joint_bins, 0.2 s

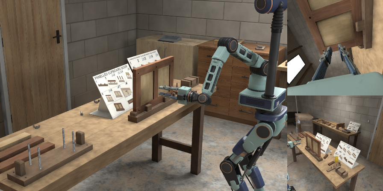R joints -68 56 7 96 70 -86 61, 458 500 211, 100 2 1, 1 0 -100, 28. Torso joints 348. Base. Camera -702 2341 905, 55 -77 -32, -82 -58 0

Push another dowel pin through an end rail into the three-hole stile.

133 120 129 141 128 133 133 51 128 128 128 128
